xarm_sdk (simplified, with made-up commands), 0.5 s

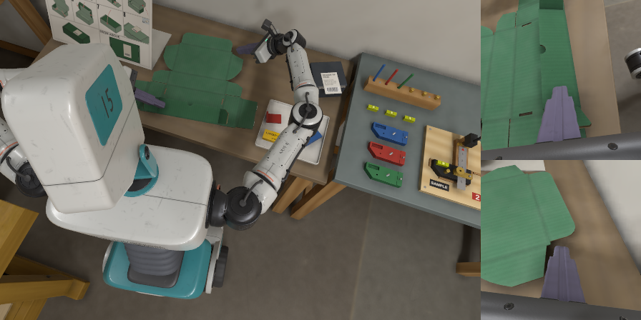R 707 -150 41, 32 70 -64, 91 -42 0, 0. L 418 96 32, 16 -66 -74, -97 2 -23, 0. Base. Camera -96 -227 929, 37 1 -93, 15 -99 5
right.set_servo_cartesian([706.6, -149.8, 40.9, -179.7, -50.2, 64.8])
right.set_gripper_position(0)
left.set_servo_cartesian([418.4, 95.5, 31.6, -163.0, -39.5, -102.1])
left.set_gripper_position(0)
base.move(0.0, 0.0, 0.0)

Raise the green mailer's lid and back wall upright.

right.set_servo_cartesian([718.3, -148.4, 23.0, -180.2, -50.1, 64.8])
left.set_servo_cartesian([417.3, 95.7, 25.3, -164.3, -38.8, -101.3])
